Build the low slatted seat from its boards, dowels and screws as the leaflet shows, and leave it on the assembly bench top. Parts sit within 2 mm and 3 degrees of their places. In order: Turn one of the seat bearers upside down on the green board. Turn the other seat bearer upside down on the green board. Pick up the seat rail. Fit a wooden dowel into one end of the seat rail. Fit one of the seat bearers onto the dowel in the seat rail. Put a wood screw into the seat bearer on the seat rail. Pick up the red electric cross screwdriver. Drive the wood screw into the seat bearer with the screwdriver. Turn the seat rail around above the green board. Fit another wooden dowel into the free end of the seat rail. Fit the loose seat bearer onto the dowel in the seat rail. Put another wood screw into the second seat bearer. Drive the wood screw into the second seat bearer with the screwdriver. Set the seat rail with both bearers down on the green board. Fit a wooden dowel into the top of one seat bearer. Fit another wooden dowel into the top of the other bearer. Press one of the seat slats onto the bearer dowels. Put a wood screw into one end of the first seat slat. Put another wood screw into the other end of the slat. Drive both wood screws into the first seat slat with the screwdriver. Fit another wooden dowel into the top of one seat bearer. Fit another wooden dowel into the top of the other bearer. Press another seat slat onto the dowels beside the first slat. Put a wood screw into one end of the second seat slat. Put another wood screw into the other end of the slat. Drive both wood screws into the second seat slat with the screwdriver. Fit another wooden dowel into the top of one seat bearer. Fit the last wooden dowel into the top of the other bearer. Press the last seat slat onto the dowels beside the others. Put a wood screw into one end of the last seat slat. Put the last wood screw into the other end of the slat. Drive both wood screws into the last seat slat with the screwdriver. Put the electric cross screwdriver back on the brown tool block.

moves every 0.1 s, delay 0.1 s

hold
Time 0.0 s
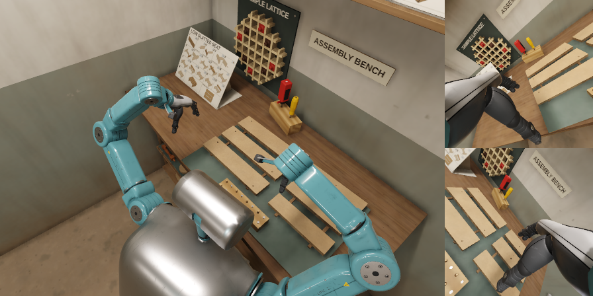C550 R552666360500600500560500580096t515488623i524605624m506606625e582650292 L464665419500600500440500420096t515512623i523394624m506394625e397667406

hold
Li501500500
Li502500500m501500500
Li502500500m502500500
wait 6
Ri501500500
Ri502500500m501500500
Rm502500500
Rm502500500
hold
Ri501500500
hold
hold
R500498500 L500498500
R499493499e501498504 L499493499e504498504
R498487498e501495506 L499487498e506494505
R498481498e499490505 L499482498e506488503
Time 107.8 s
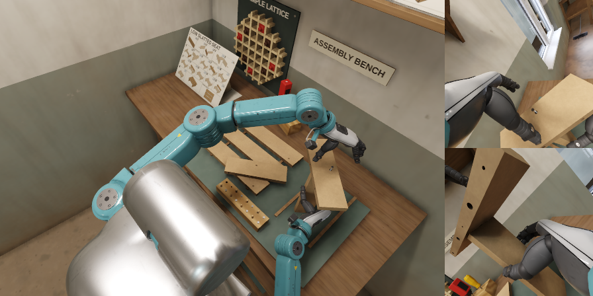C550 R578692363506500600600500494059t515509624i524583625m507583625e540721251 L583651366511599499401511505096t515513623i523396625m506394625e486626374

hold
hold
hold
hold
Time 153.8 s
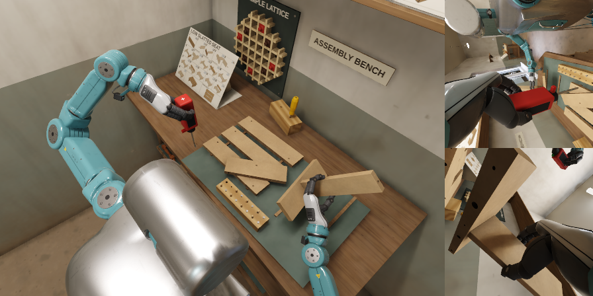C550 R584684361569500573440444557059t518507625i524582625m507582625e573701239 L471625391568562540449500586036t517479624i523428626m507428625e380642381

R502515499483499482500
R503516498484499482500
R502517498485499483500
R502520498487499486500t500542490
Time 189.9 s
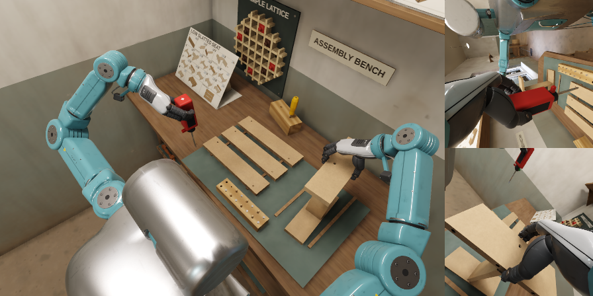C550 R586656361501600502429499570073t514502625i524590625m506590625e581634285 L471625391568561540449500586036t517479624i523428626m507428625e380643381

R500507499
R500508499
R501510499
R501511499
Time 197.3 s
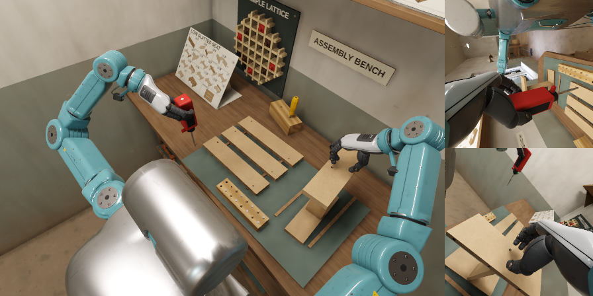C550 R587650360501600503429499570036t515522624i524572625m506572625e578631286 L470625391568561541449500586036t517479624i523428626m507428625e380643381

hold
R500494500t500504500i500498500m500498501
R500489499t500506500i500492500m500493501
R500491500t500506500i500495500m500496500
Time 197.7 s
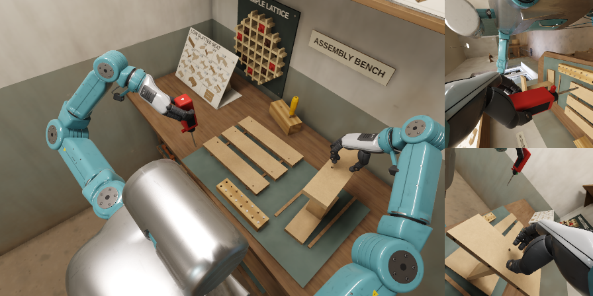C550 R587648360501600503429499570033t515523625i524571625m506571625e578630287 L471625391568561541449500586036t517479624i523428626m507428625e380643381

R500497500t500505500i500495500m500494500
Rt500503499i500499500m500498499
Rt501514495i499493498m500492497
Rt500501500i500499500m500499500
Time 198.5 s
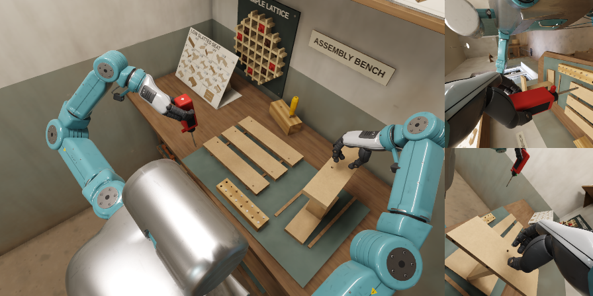C550 R587647360501600503429499570026t515524626i523573627m505558620e577628288 L471625391568561541449500586036t517479624i523428626m507428625e380643381

Rt501471498i495524497m501492463
Rt501481497i494515496m501498475
Rt500490497i496508497
Rm500499495
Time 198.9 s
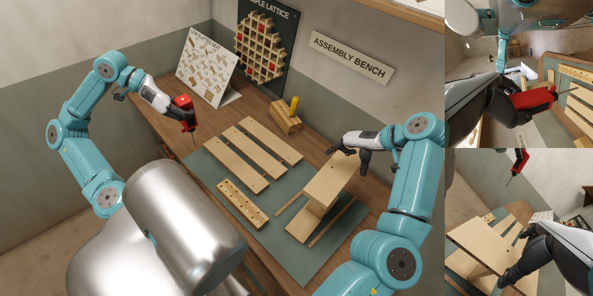C550 R587647360501600503429499570068t515491624i517603625m506544577e577628288 L471625391568561541449500586036t517479624i523428626m507428625e380643381

hold
hold
hold
hold
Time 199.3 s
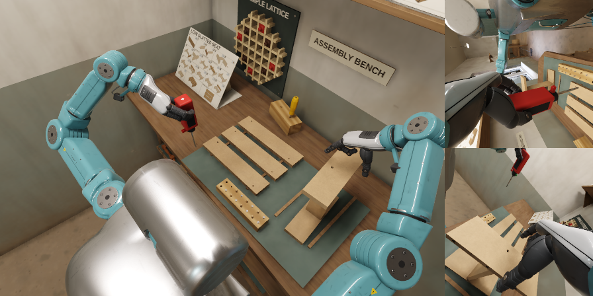C550 R587647360501600503429499570072t515487623i515605624m506544574e577628288 L471625391568561541449500586036t517479624i523428626m507428625e380643381

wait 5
R498500500t500503501i500498501
R487500504500503499500t500512502i500488502e507502491
R473501508500506498500t500516501i500483499
R459503510500508497500t500514497i500487497
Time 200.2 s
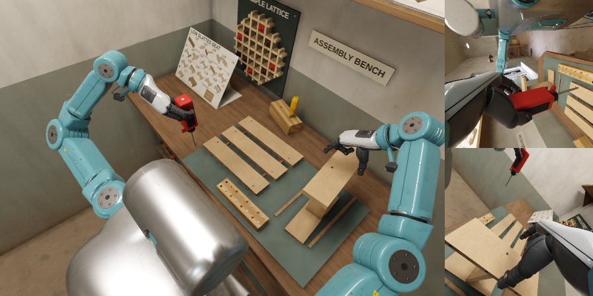C550 R581647361503600502432501573055t515498624i515593625m506544574e579629285 L471625391568561540449500586036t517479624i523428626m507428625e380643381

R451505512501510497500t500511491i500490489
R446508514502511498500t501512483i501489484
R444512515502512499500t501509486i501490487
R444517515502513500500t501511491i501490493e497501505
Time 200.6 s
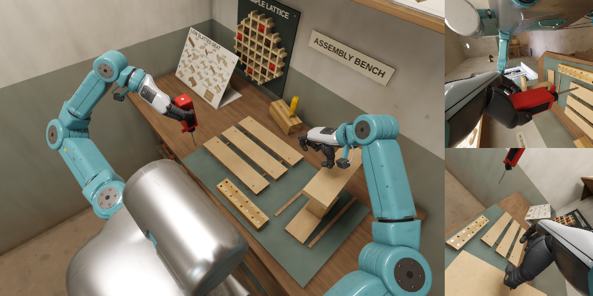C550 R563649366507600503442502581033t516513612i516578611m506544574e581631283 L471625391568561541449500586036t517479624i523428626m507428625e380643381

R445522514502514500500t501511497i501490499
R448526513502514501500t501511499i501488500
R450531512502513502500t501509500i501495500
R454536512502513503500i500496500
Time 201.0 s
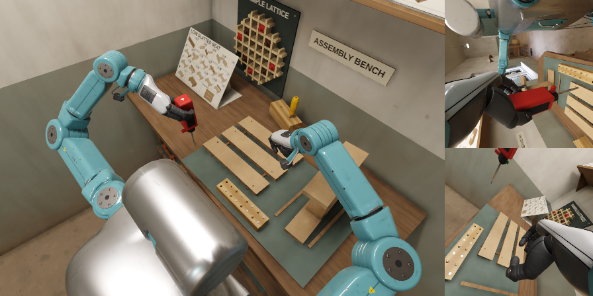C550 R540659372508600504459500591014t517526607i517566608m506543574e579632287 L471625391568561540449500586036t517479624i523428626m507428625e380643381

R456540511502513503500t500504500i500498500
R459543510501513503500t499496499i500496499
R462545509500513504500t500503497i502490496m500500498
R465548509500512504500t500502500i500499500m500500501e482518520
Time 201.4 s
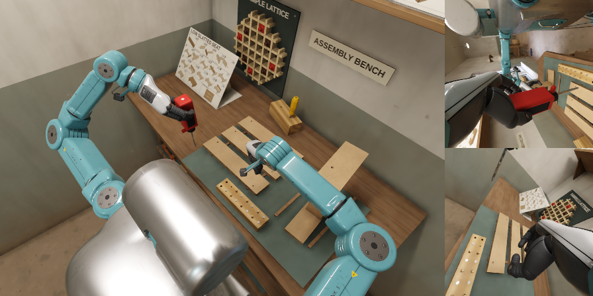C550 R522676377505600504477498597010t517528606i518562607m506543574e573637295 L471625391568561541449500586036t517479624i523428626m507428625e380643381

R467549508500512503500t501506498i501496498m500500499
R470548507499511502500t500500501i499505502m500500501
R473547507499510502500
R477543506499509502500
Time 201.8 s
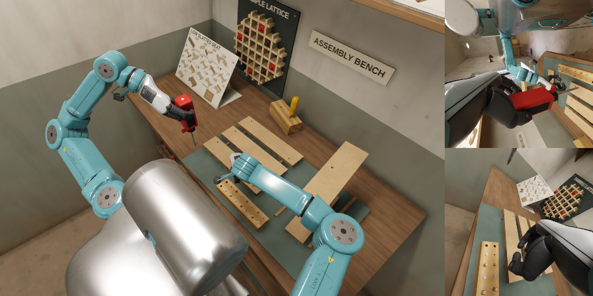C550 R509697380502600502494498600005t518532605i518561607m506543573e565646303 L471625391568561541449500586036t517479624i523428626m507428625e380642381

R482539504499507501500e481533510
R489533502499505501500e487536504
R494528501e491533500
R498517501e496519498
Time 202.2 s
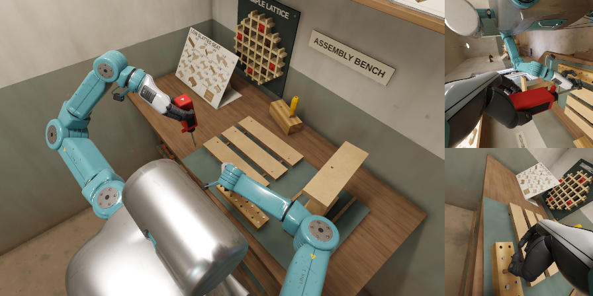C550 R502712381500600500503500600007t517531606i518563608m506543574e557659308 L471625391568561541449500586036t517479624i523428626m507428625e380643381

Re499507499
hold
hold
hold
hold
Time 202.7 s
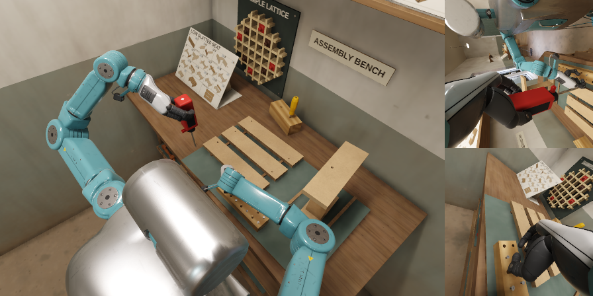C550 R502715382500600500503500600007t517531606i518563608m506543574e556664307 L471625391568561541449500586036t517479624i523428626m507428625e380643381

hold
R502511500
R503521500e498518496
R503525500e497524494
R502521500e496520495
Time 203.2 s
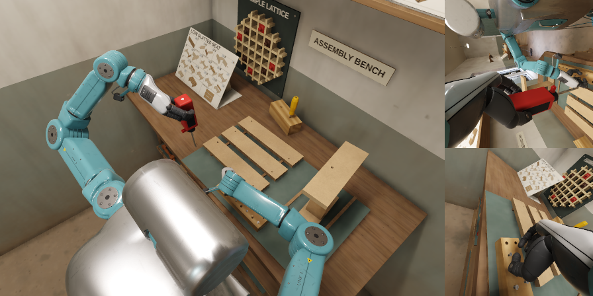C550 R502721382500600500503500600007t517531606i518563608m506543574e555667307 L471625391568561541449500586036t517479624i523428626m507428625e380643381

R501517500
R500513500
R500508500
hold
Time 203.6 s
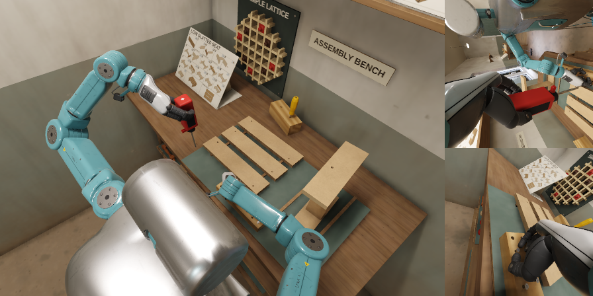C550 R503727382500600500503500600007t517531606i518563608m506543574e554673305 L471625391568561540449500586036t517479624i523428626m507428625e380643381

hold
Rt500505500i500496500
hold
Ri500496500
Ri500496500
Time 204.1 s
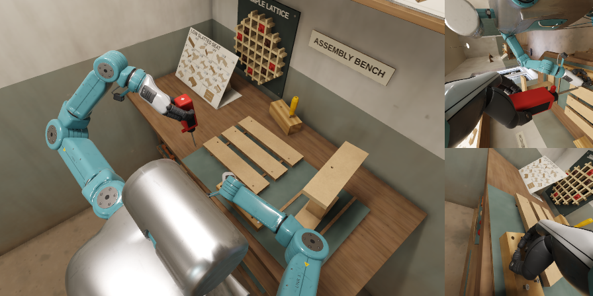C550 R503727382500600500503500600001t517535606i518560607m506543574e554674305 L471625391568561541449500586036t517479624i523428626m507428625e380643381

Ri500496500
Rt500501500i500496501
Rt500502500i500496501
Rt500498500i500498500
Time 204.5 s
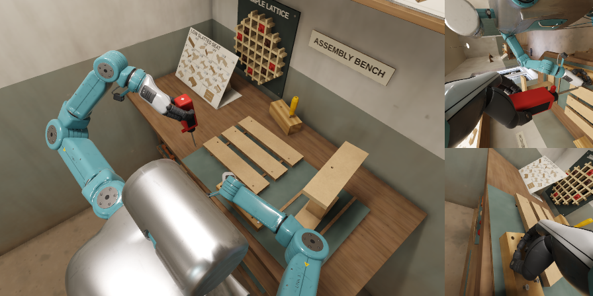C550 R503727382500600500503500600000t517536606i519557608m506543574e554674305 L471625391568561541449500586036t517479624i523428626m507428625e380643381

Rt500500499i500499499
Rt501502498i501498498m500500497
Rt501503498
Rm500500497
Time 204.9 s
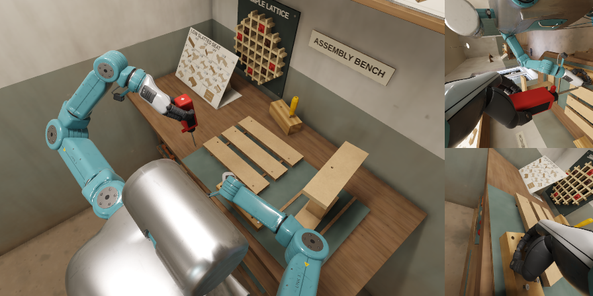C550 R503727382500600500503500600000t518536606i519555607m506543572e554674305 L471625391568561541449500586036t517479624i523428626m507428625e380643381

Ri500499500m500500497
Rt500501500m500500497
Rm500500497
Ri500500501m500501498
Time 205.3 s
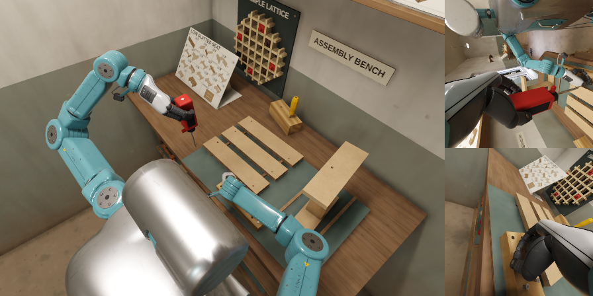C550 R503727382500600500503500600000t518537605i519555606m506543568e554674305 L471625391568561541449500586036t517479624i523428626m507428625e380643381

Rm500501500
hold
hold
R500499500t500502500i499499500
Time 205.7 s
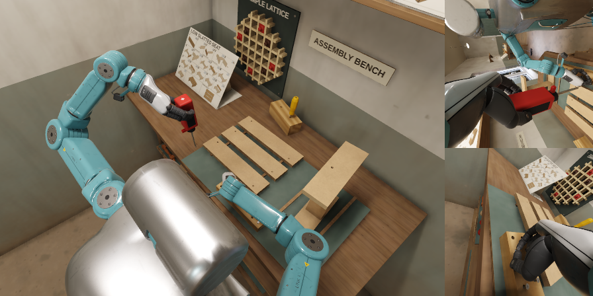C550 R503727382500600500503500600000t518537605i519555607m506544568e554674305 L471625391568561541449500586036t517479624i523428626m507428625e380643381

R500496500i500498500m500500499
R500493500
R499492500
R499491500m500500501
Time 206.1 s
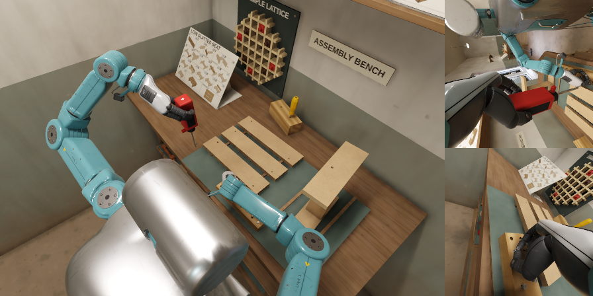C550 R503726382500600500503500600000t518538606i519554607m506544567e554673305 L471625391568561541449500586036t517479624i523428626m507428625e380643381

R499489500
R500488500
R500488500
R500487500t500501500i500499500
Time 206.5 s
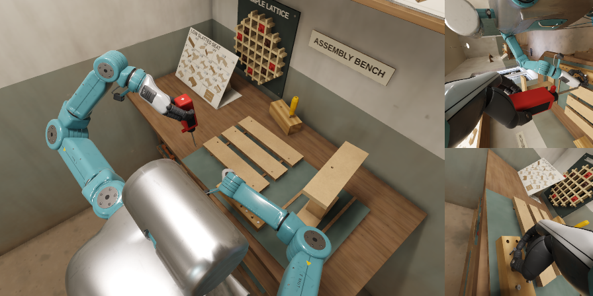C550 R503720382500600500503500600000t518538606i519553607m506544568e555670306 L471625391568561541449500586036t517479624i523428626m507428625e380643381

R500484500
R503476499i500499500
R507466498500501500500t500501499i500498499e508480502
R516458497500503500500t500502499e515468499
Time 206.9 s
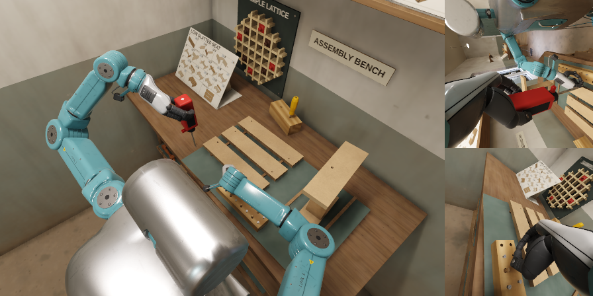C550 R504713382500600500503500600000t518539606i519553607m506544568e556668306 L471625391568561540449500586036t517479624i523428626m507428625e380643381

R525453495500504500500i500498499m500500499e520458495
R533451493499504500500t500502499m500500498e524452489
R537450492499504500500t500501500i500499500e524458485
R540450491500504500500e522468482
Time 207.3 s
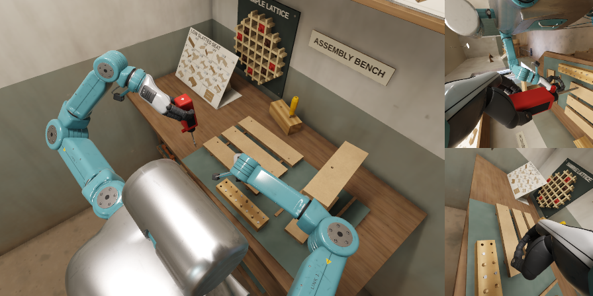C550 R515693379500600500508500600000t518540605i519552607m506544566e564652304 L471625391568561540449500586036t517479624i523428626m507428625e380643381

R542452491500504500500m500500501e520474481
R544454491500504500500
R545456491499504500500m500500502
R547457490499504500500
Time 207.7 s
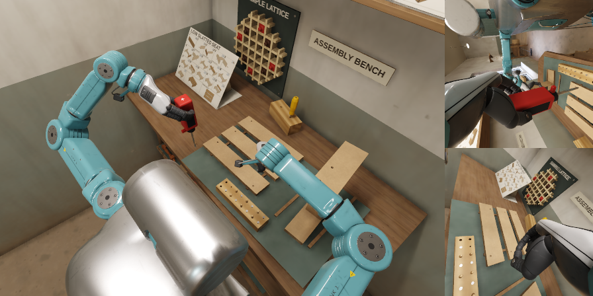C550 R532673376500600501514499599000t518540605i519552607m506544567e573640295 L471625391568561541449500586036t517479624i523428626m507428625e380643381

R548459490500504500500
R550461489500504500500
R551463489500505499500
R552467489500505499500
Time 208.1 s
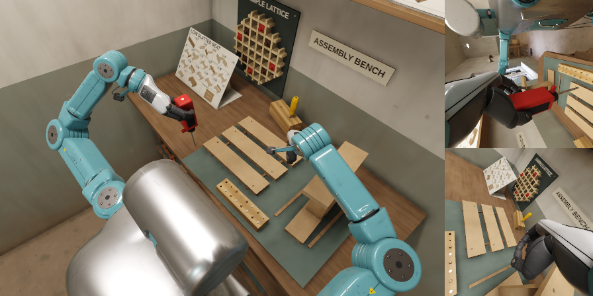C550 R553656371499600500520500598000t518540605i519552607m506544568e579633287 L471625391568561541449500586036t517479624i523428626m507428625e380643381

R552471489500505500500
R549479490500505500500
R545486491500505500500
R537497492499505499500
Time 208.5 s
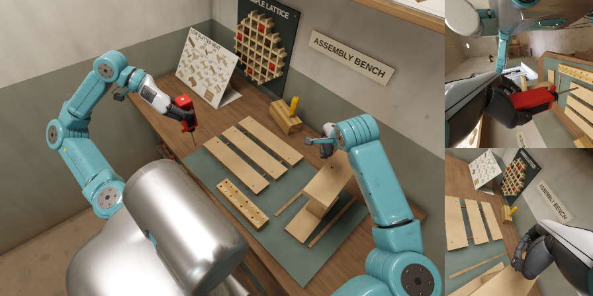C550 R574645367499600500527500596000t518540605i519552607m506544568e582629280 L471625391568561541449500586036t517479624i523428626m507428625e380643381

R529506494500504499500
R516514497
R506515498500501500500
R500510500
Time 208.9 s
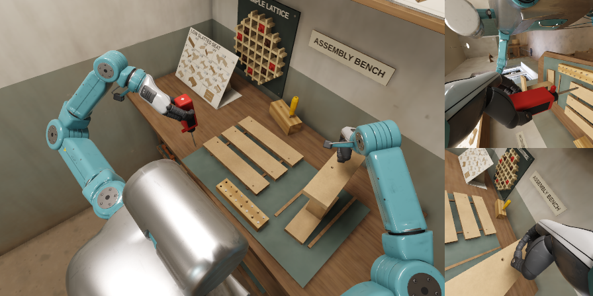C550 R584648365500600500531500595000t518540605i519552607m506544568e584631277 L471625391568561541449500586036t517479624i523428626m507428625e380643381

hold
hold
hold
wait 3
R486500504501499499500t500501500i500500499m500500501
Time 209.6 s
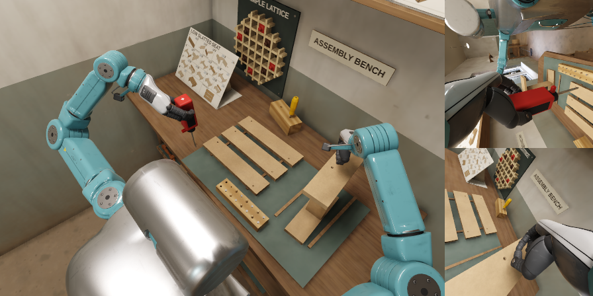C550 R584650365500600500531500595000t518540605i519552607m506544568e585632276 L471625391568561541449500586036t517479624i523428626m507428625e380643381

R470501509501497499500t500497500i499504500m500500502
R456504513501495499500t500492502i499509500m500501503
R449507515501495499500t500492501i499510501m500501503e490498516
R445513515501494500500m500500502
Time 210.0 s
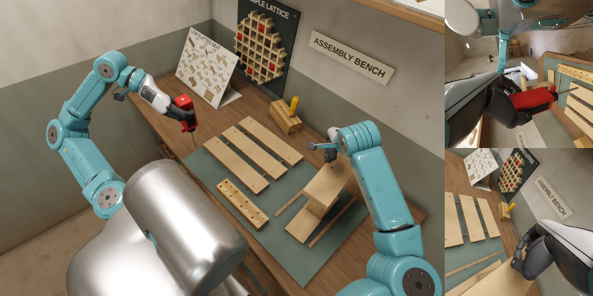C550 R573651368501600501528499596000t518537606i519556607m506544570e583632280 L471625391568561541449500586036t517479624i523428626m507428625e380643381

R444519515501494500500m500500502
R445526514501494501500t500499500
R447530513501494501500m500499502
R449535511500494501500
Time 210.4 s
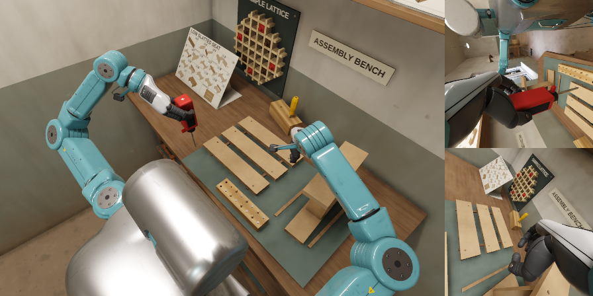C550 R547660375501600503518497598008t518531607i518563608m506545573e577636291 L471625391568561540449500586036t517479624i523428626m507428625e380643381

R451538509500494501500e485515520
R453542508500495501500
R456544507500496501500
R458546506500496501500
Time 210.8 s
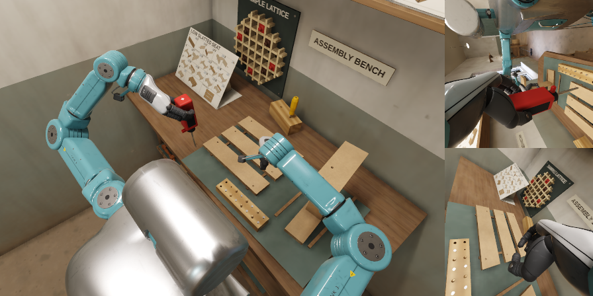C550 R530674379500600503512497599007t517531607i518563608m506544574e572641297 L471625391568561541449500586036t517479624i523428626m507428625e380643381

R459547505499496501500e481521517
R462547504499496500500e481517515
R466546504499497500500e480518514
R471544502499497500500e481520511
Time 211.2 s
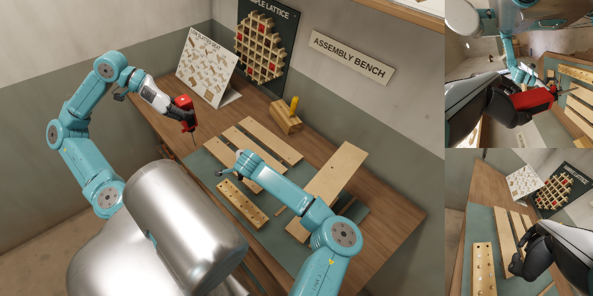C550 R511696381499600501505499600007t517531607i518563608m506544574e561652306 L471625391568561541449500586036t517479624i523428626m507428625e380643381

R476540501
R485535500500499499500
R493529500e493522501
R498517500
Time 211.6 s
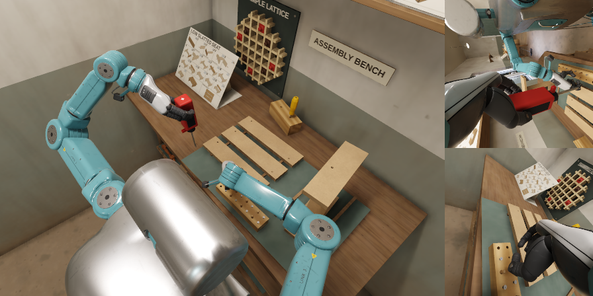C550 R502711382500600500503500600007t517531607i518563608m506544574e556658308 L471625391568561541449500586036t517479624i523428626m507428625e380643381

R500506500
hold
hold
hold
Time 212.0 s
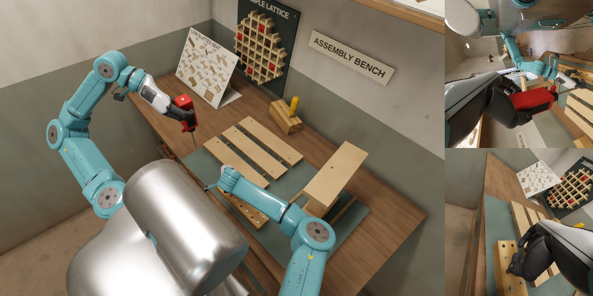C550 R502715382500600500503500600007t517531607i518563608m506544574e556662308 L471625391568561541449500586036t517479624i523428626m507428625e380643381

hold
hold
R501511500e499513497
R502522500e498524494
R502525499e497524494
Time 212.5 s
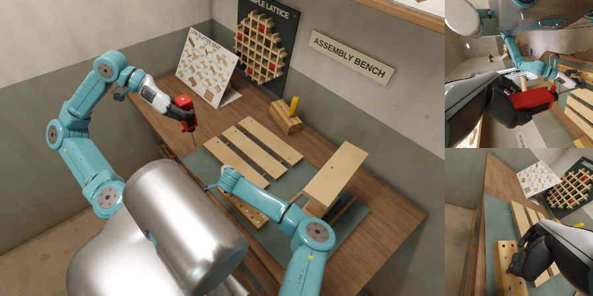C550 R502718382500600500503500600007t517531607i518563608m506544574e555667307 L471625391568561541449500586036t517479624i523428626m507428625e380643381

R502521499e497521494
R501517500e497518495
R500513500e497515496
R499507500
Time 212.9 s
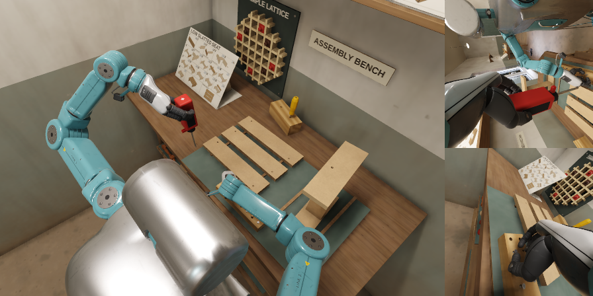C550 R503726382500600500503500600007t517531607i518563608m506544574e554673305 L471625391568561540449500586036t517479624i523428626m507428625e380643381

hold
hold
hold
hold
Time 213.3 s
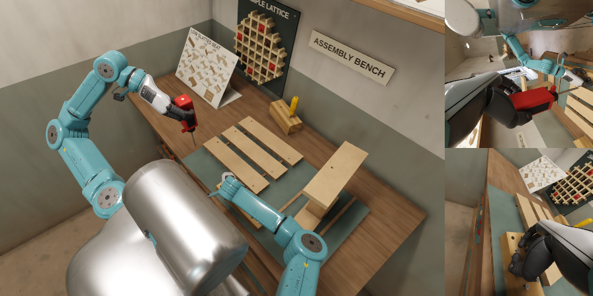C550 R503727382500600500503500600007t517531607i518563608m506544574e554675305 L471625391568561541449500586036t517479624i523428626m507428625e380643381

Ri499500500
hold
hold
hold
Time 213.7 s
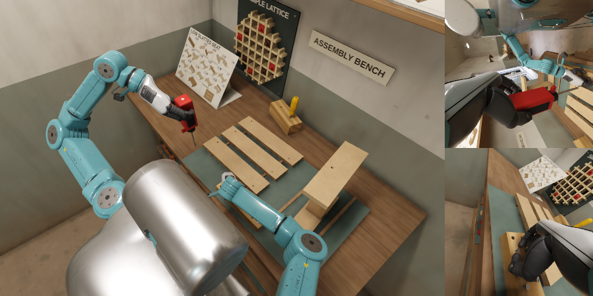C550 R502727382500600500503500600007t517531606i518563607m506544574e554675305 L471625391568561541449500586036t517479624i523428626m507428625e380643381

hold
R500501500
Rt500499500i499500501
hold
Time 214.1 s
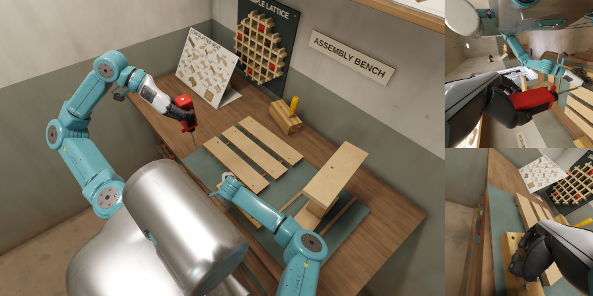C550 R502727382500600500503500600007t517531606i518563607m506544574e553675305 L471625391568561541449500586036t517479624i523428626m507428625e380643381

hold
hold
hold
hold
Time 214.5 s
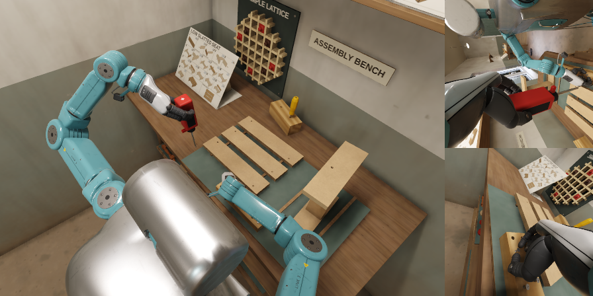C550 R502727382500600500503500600008t517530606i518563608m506543574e553675305 L471625391568561541449500586036t517479624i523428626m507428625e380643381

hold
hold
hold
hold
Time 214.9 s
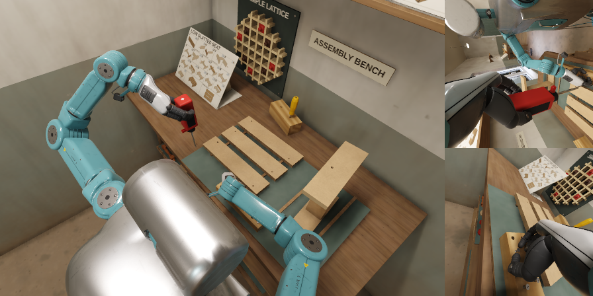C550 R502727382500600500503500600008t517530606i518563608m506543574e553675305 L471625391568561541449500586036t517479624i523428626m507428625e380643381

hold
hold
hold
Ri499501501
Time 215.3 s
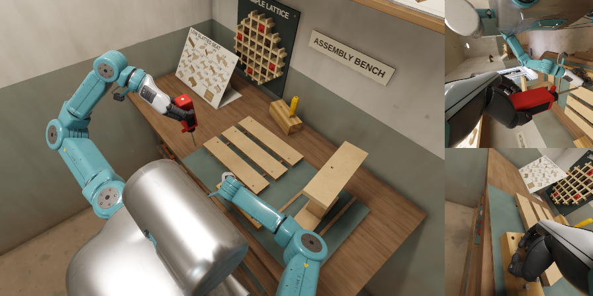C550 R502727382500600500503500600008t517530606i518563608m506543574e553675305 L471625391568561541449500586036t517479624i523428626m507428625e380643381

hold
hold
hold
hold
